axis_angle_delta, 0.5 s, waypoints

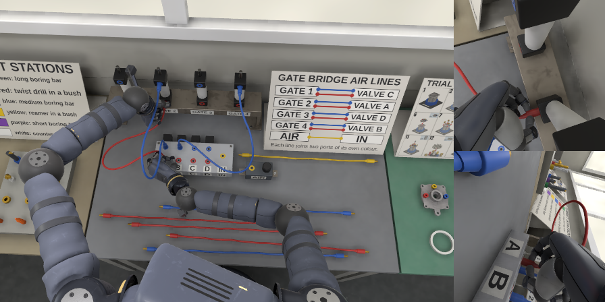R 549 190 51, 91 0 -42, 3 100 6, 0, tips 16 38 106, 18 60 108, 6 45 63, -10 43 55, -22 42 51. L 695 190 118, 43 -63 -65, 7 -69 72, 1, tips 17 -35 107, 18 -57 108, 7 -45 63, -10 -43 55, -22 -42 50. Base. Camera 82 -48 1191, 40 2 -92, 5 -100 0

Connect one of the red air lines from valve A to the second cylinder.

right position: 0.0 0.1 0.0; rotation: 0.76 0.45 -0.46 0.1; gripper: 0.7; thumb: 0.2 -0.8 0.1; index: 0.0 0.2 0.0; middle: 0.0 -0.3 0.9; ring: 0.0 -0.3 0.7; little: 0.1 -0.2 0.7
left position: -0.1 0.0 0.0; rotation: 0.43 -0.21 0.88 0.1; gripper: 0.7; thumb: 0.0 0.3 0.0; index: -0.1 -0.6 0.0; middle: 0.0 0.3 1.0; ring: 0.0 0.2 0.7; little: 0.1 0.3 0.9
